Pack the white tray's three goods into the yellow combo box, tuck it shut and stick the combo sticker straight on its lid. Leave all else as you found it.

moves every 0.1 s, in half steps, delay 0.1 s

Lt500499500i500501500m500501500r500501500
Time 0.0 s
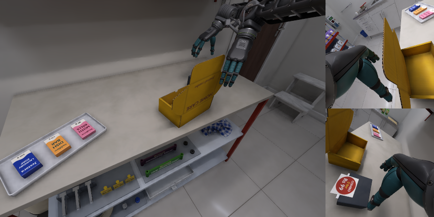C541 R563577455500600495409498458096t515488623i521606624m504606625r487607622e657517521 L566569379499600502546498589096t515512623i521394624m504394625r487393622e609489322

L503502495500504500500t500496501i500505501m500505500r500505500
L508506484500512500500t500495501i500507501
L514512469497520501500t500492501i500507501m500505500r500505500
L519516457497530501500i500504500m500505500r500505500
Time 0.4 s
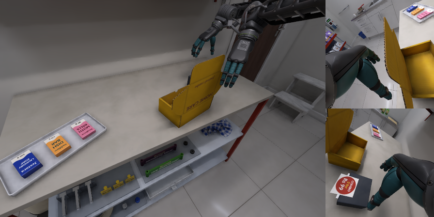C541 R563577455500600495409498458096t515488623i521606624m504606625r487607622e657517521 L567570377499600502551499586093t515508624i521401625m504398625r488398622e610488320

L524518452497536501500t500498500i500501500m500501500
L527518446497538501500t500493501i500504500m500502500r500503500e534468448
L526520445496538500500t499500500i500501500m500502500e534468451
L524520444496540500500t500501500i500499500e539468451
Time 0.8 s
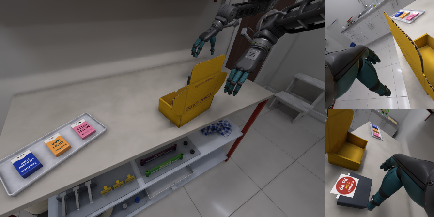C541 R563577455500600495409498458096t515488623i521606624m504606625r487607622e657517521 L572573367499600500571501571082t515500625i521405626m504402625r488403622e616484311

L524520444497540501500i500498500e551480446
L526518445497540501500e567498442
L525518447497538501500e585518439
L522518448495538501500e590520444
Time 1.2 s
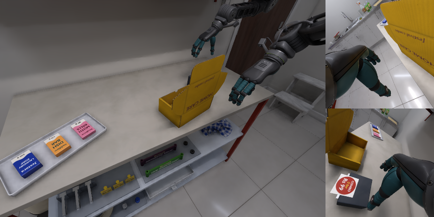C541 R563577455500600495409498458096t515488623i521606624m504606625r487607622e657517521 L577577356498600497588503548084t515503625i521404625m504403625r488403622e626480300

L520518447496538502500e594514449
L517518448496540502500e597512455
L517516448496540502500e597512463
L516516449495538504500e596510469
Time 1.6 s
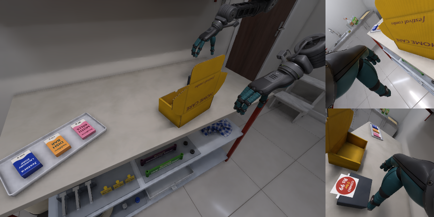C541 R563577455500600495409498458096t515488623i521606624m504606625r487607622e657517521 L581581347496600495597505525084t515503625i521404625m504403625r488403622e645483289

L515514451495538504500e586506477
L515514451495538504500e582506484
L513514454494538506500e572506489
L514514457494538506500e556496492
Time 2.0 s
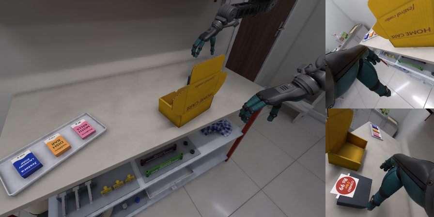C541 R563577455500600495409498458096t515488623i521606624m504606625r487607622e657517521 L584584335492599492599508493084t515503625i521404625m504403625r488403622e663484285

L514512462494538506500
L514514462494538506500
L517516468493538508500
L519516472493538508500
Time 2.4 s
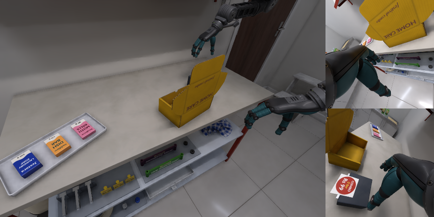C541 R563577455500600495409498458096t515488623i521606624m504606625r487607622e657517521 L587587327485598491593511466084t515503625i521404625m504403625r488403622e672483283

L523520477491538507500
L525522478490538508500
L527524481490536508500
L532524482489536510500
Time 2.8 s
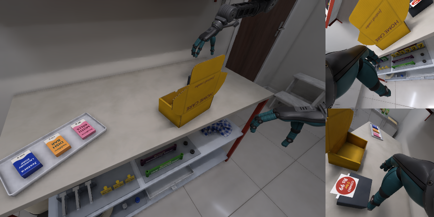C541 R563577455500600495409498458096t515488623i521606624m504606625r487607622e657517521 L591590323478597489582513444084t515503625i521404625m504403625r488403622e677483283

L535526484488536509500
L540530484487536511500
L539530486487534511500
L543532486487534511500
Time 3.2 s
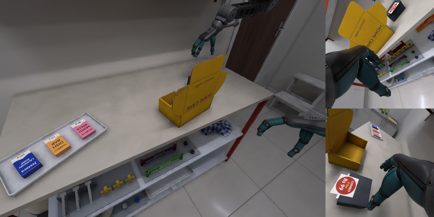C541 R563577455500600495409498458096t515488623i521606624m504606625r487607622e657517521 L598596319467594488561511422084t515503625i521404625m504403625r488403622e685488285

L542530488487534511500
L543530486487532511500
L535526488489526510500
L526518492493520508500
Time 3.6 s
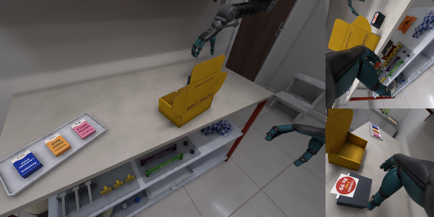C541 R563577455500600495409498458096t515488623i521606624m504606625r487607622e657517521 L606602316459590488543507410084t515503625i521404625m504403625r488403622e692492287

L514510497495512504500
hold
L501502498
hold
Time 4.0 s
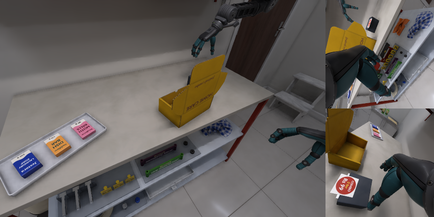C541 R563577455500600495409498458096t515488623i521606624m504606625r487607622e657517521 L609604315454588488533505406084t515503625i521404625m504403625r488403622e693493288

L500500500
B502500498
B507500492
B514500484
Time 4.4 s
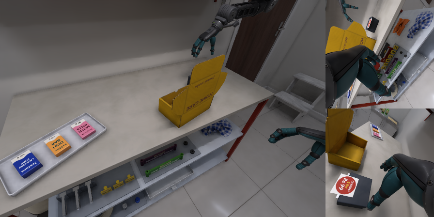C541 R563577455500600495409498459096t515488623i521606624m504606625r487607622e657517521 L609604315454588489533505406084t515503625i521404625m504403625r488403622e693493288

B521500475
B529501467
B536502459
B543503452
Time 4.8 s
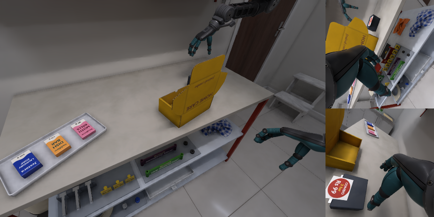C541 R558577457500600495406498466096t515488623i521606624m504606625r487607622e656516517 L593604315454588492526505404084t515503625i521404625m504403625r488403622e677493282

B549504446
B554507440
B559511435
B564514430
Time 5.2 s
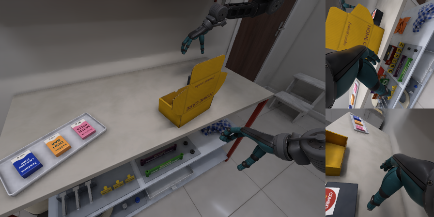C541 R547577461499600495402498481096t515488623i521606624m504606625r487607622e654516505 L558604314453588500510505401084t515503625i521404625m504403625r488403622e639493269

B568518427
B569523424
B569527423
B568531422
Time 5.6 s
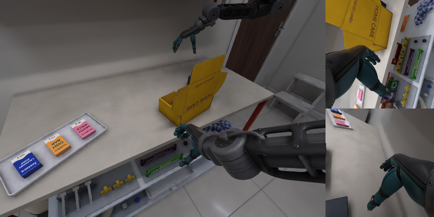C541 R536577462498600495400498499096t515488623i521606624m504606625r487607622e649516484 L520604316454588508492505400084t515503625i521404625m504403625r488403622e586493257

B567535423
B564538424
B559539426
B553540429
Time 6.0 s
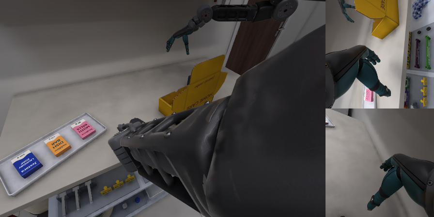C541 R524577460497600495403498524096t515488623i521606624m504606625r487607622e640516457 L473604322457588519468505406084t515503625i521404625m504403625r488403622e529493249

B548541433
B542540438
B536537444
B530533450
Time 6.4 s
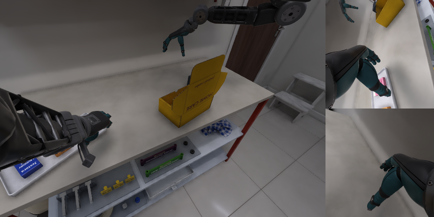C541 R518577456496600496409498542096t515488623i521606624m504606625r487607622e631516430 L442604330461588527450505413084t515503625i521404625m504403625r488403622e481493248

B525530457
B519525465
B513518473
B506508480
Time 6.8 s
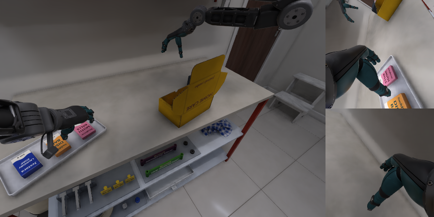C541 R516577452496600497415498552096t515488623i521606624m504606625r487607622e624516412 L426604335465588531441505420084t515503625i521404625m504403625r488403622e452493251

B501502489
hold
hold
hold
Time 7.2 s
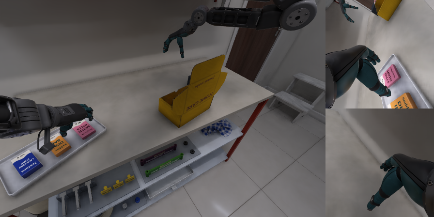C541 R518577452496600497416498555096t515488623i521606624m504606625r487607622e624517408 L425604338466588532438505421084t515503625i521404625m504403625r488403622e446493253

hold
hold
L491494495497504498500
L489488491494508494500
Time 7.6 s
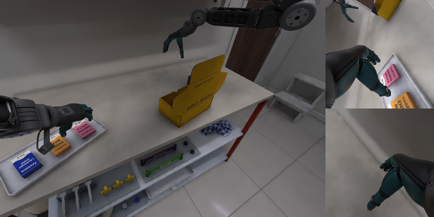C541 R518577452496600497416498555096t515488623i521606624m504606625r487607622e624517408 L424604338466588532438505421084t515503625i521404625m504403625r488403622e446493253

L516488496490504497500
L561494506488496500500
L591502520491488504500
L587506529497486505500
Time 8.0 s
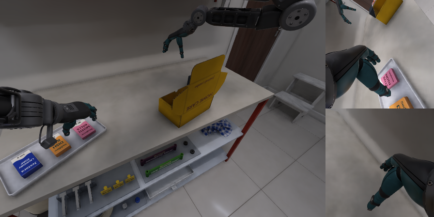C541 R518577452496600497416498555096t515488623i521606624m504606625r487607622e623517408 L431603338468591526438501422084t515503625i521404626m504403625r488403622e445490253

L542510532504494505500
L489510526509502505500
L443508513511508502500
L426502502508510498500
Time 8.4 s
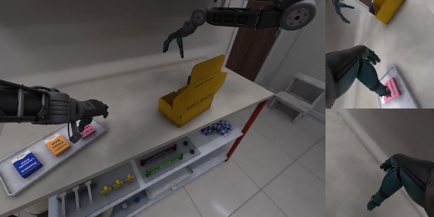C541 R518577452496600497416498555096t515488623i521606624m504606625r487607622e623517408 L436604344463589528441501420084t515503625i521404626m504403625r488403622e445493254

L432498497507510497500
L450498498504508498500
L478500498
L493500500
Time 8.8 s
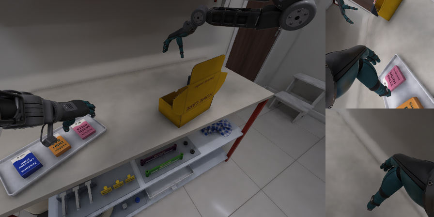C541 R518577452496600497416498555096t515488623i521606624m504606625r487607622e623517408 L424604343467588533436505424084t515503625i521404626m504403625r488403622e446496255

hold
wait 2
L497512505t500499500r500502500
L491526511t500493501i500504501m500502500
L486544520502498501500t500498500i500503500m500503500r500502500
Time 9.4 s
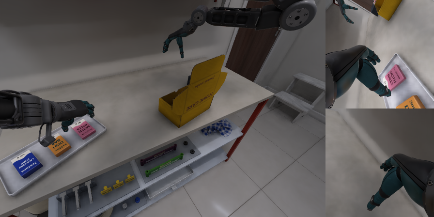C541 R518577452496600497416498555096t515488623i521606624m504606625r487607622e623517408 L424605344467588533436505424084t515503625i521404626m504403625r488404622e445497255

L483554525t500491501i500505501m500503500
L482558526500498500500t500501499i500500499m500501500
L481552524t500494500i500502500m500503500
L485542517t500505499i500497499m500501500
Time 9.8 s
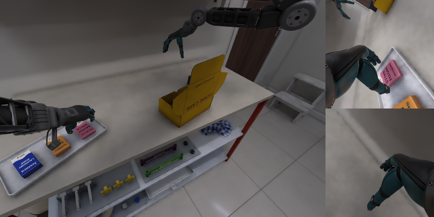C541 R518577452496600497416498555096t515488623i521606624m504606625r487607622e623517408 L421614347467588534436505423074t515496625i521408626m504406625r488405622e445506262

L489530510i500498500m500499500
L493514508
Lm500499500
L500500500
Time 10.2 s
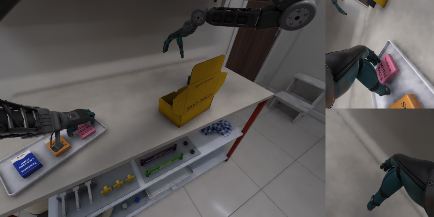C541 R518577452496600497416498555096t515488623i521606624m504606625r487607622e623517408 L418622351467588533437505423079t515500624i521406626m504406625r488405622e445512268

hold
Lt500494500i500505500m500506500r500506500
L500502500t500488500i500511500m500512500r500512500
L501504498t500488500i500511500m500512500r500512500
L500504500t500489500i500511500m500512500r500512500
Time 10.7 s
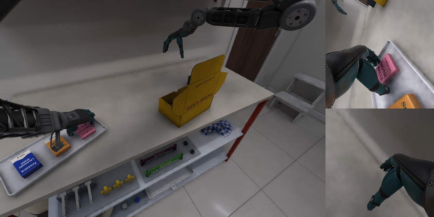C541 R518577452496600497416498555096t515488623i521606624m504606625r487607622e623517408 L418622351467588533437505423068t515495624i521412626m504412625r488412622e445512268

L500504500t500490500i500509500m500505500r500505500
L500506500t501493500i500502500m500501500
L500502500t502476497i500509499m500505499
L502486501t504461491i499518497m500510498
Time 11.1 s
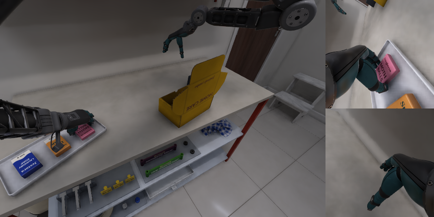C541 R517577452496600497416498555096t515488623i521606624m504606625r487607622e623517408 L418622351466588533437505423056t514490624i521418626m504418626r488421622e445512268

L505464503t505459489i499522496m500513497r500501500
L514440504500506500500t504459488i499526495m500517496r500504500
L530426509500516500500m501517496
L555436517500526500500
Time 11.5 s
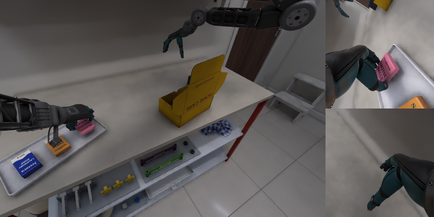C541 R517577452496600497416498555096t515488623i521606624m504606625r487607622e623517408 L420614351467588534435505425053t515486624i520418626m503418626r488424622e444507265

L576454525500534500500t503460488
L586468528500538500500t503462489i500525495m501516496
L586470528501540498500t502464490i500524495
L586470528501540498500t502466491i499523496m500515497
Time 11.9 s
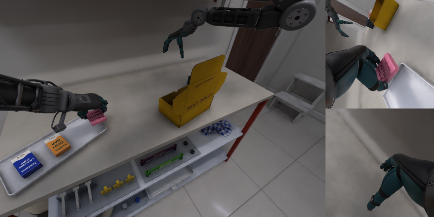C541 R518577452496600497416498555096t515488623i521606624m504606625r487607622e623517408 L436605357476588541418504442053t515486625i521418626m504418626r488425622e440500263

L586470528500538500500t502467492i499521496m500514497
L586468528500538500500
L584468527498540499500t502468493i500520497
L586470528499540497500m501513498
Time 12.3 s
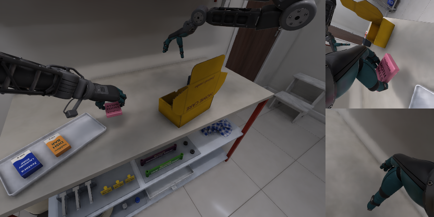C541 R518577452496600497416498555096t515488623i521606624m504606625r487607622e623517408 L451599362486588546407504463054t515487624i521418626m504418625r488425622e436497267

L585470530501538498500
L586474528500538500500
L585478530500538500500
L586486531500540500500
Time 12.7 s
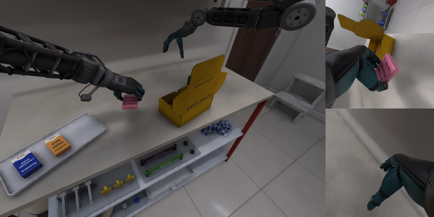C541 R518577452496600497416498555096t515488623i521606624m504606625r487607622e623517408 L470593368499588547401505491054t515487625i522418626m505418626r488425622e432497276

L589492530498540499500
L589500530498540499500
L588504532500538500500
L591506531500538500500
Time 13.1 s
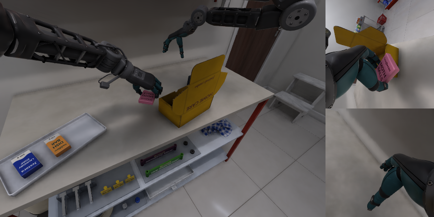C541 R517577452496600497416498555096t515488623i521606624m504606625r487607622e623517408 L490592375514588545403505522054t515487625i522418626m505418626r488425622e428501292

L591506531500538500500
L590506533501538498500
L588506532501538498500
L590506533500538500500
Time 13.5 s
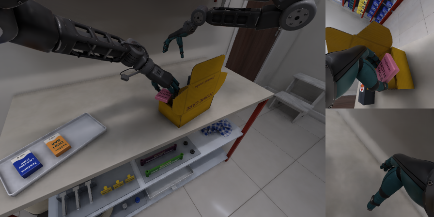C541 R518577452496600497416498555096t515488623i521606624m504606625r487607622e623517408 L509593382526588540412505548054t515487625i522418626m505418626r488425622e430508312

L590506533500538500500
L586506531500538500500
L580506527500534500500t503468493i498520497m500513497
L562504521500526500500
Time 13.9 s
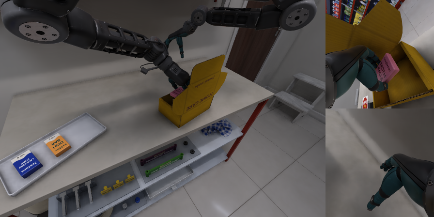C541 R518577452496600497416498555096t515488623i521606624m504606625r487607622e623517408 L528595388536588531428505570054t515487625i522418626m505418626r488425622e438514332

L542502516500518500500
L519502507
Lt503467492
L500500500
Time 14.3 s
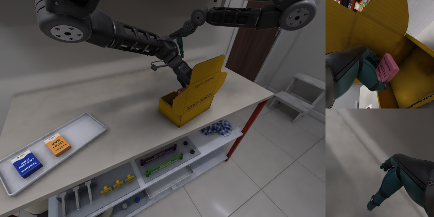C541 R518577452496600497416498555096t515488623i521606624m504606625r487607622e623517408 L536595391539588527436505577054t515487625i521418626m504418626r488425622e446517343

hold
Lt502466492i500522497m500514497
hold
L498508499
L494522499
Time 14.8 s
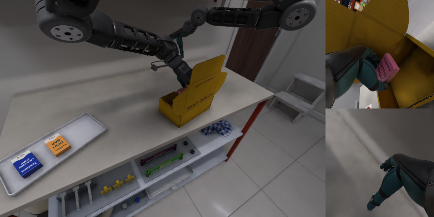C541 R518577452496600497416498555096t515488623i521606624m504606625r487607622e623517408 L536595391539588527436505577054t516487625i521418626m504418626r488425622e446517343

L494542499
L495562497e529540482
L498574499t502466492i498522496m501510498e537548480
L499580497
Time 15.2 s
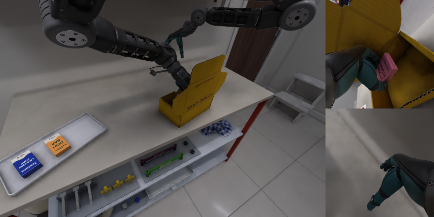C541 R517577452496600497416498555096t515488623i521606624m504606625r487607622e623517408 L535603391539588527436505577052t515487624i522418626m503421625r488425622e449521341

L500572500t501467492
L500560500
L500544500
L500532500t502468493i499521496m501510498
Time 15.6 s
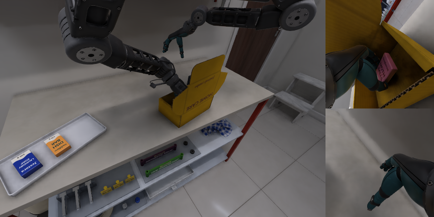C541 R518577452496600497416498555096t515488623i521606624m504606625r487607622e623517408 L535618390539588527436505577052t515487624i521418626m503421625r488425622e457528340

L500520500
hold
hold
hold
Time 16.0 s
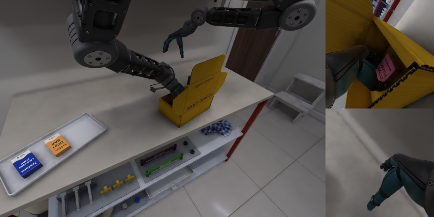C541 R518577452496600497416498555096t515488623i521606624m504606625r487607622e623517408 L535622390539588527436505577052t515487625i522418626m503421624r488425622e459530340

Lt501483498i499511499m501505500
L499498502t500499500i500500501m500501500
L500480500t500502500i500498500m500498500r500498500
L500458500t500504500i500496500m500495500r500495500
L498428499t500511499i500491499m500489500r500485500
L492408498500498500500t500509499m500492500r500487500
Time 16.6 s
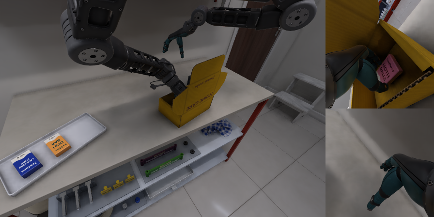C541 R518577452496600497416498555096t515488623i521606624m504606625r487607622e624517408 L535617390539588527436505577060t515491625i522414626m503417625r488421622e457528340

L473404486500490500500t500504500i499498500
L449416472498480499500i499502500m501499501
L425444457498470499500t500498501
L412468452498462499500
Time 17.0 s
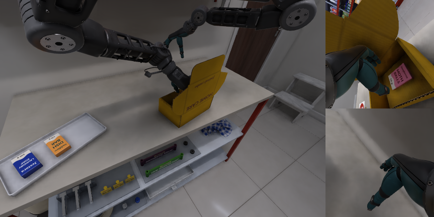C541 R518577452496600497416498555096t515488623i521606624m504606625r487607622e624517408 L528598387536588531429504570072t515497624i521410626m504410625r488410622e444520334

L407484449500460500500
L405486448500460500500
L404486450500460500500
L405486448500460500500
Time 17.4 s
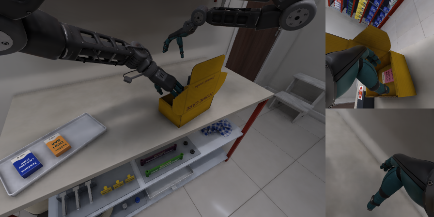C541 R518577452496600497416498555096t515488623i521606624m504606625r487607622e624517408 L508594376526588539412504548070t514496625i521411626m504410626r488410622e432512310

L407486449500460500500
L407486449500460500500
L406488451500462500500
L408488452500462500500
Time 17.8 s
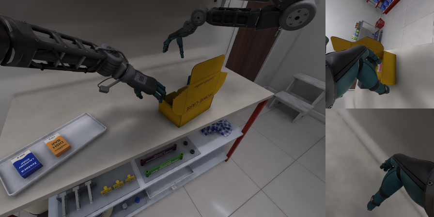C541 R518577452496600497416498555096t515488623i521606624m504606625r487607622e624517408 L488591366514588545402504521070t515496625i521411626m504410626r488410622e431503285

L408494452500460500500
L409498450500460500500
L408506452500460500500
L408514452500460500500
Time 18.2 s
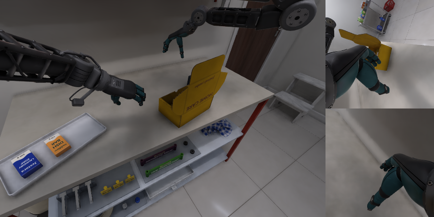C541 R518577452496600497416498555096t515488623i521606624m504606625r487607622e624517408 L471590357502588547400505496070t515496625i521411626m504410626r488410622e436495266

L408520452500460500500
L408522452500460500500
L407522453500460500500
L407524453500462500500
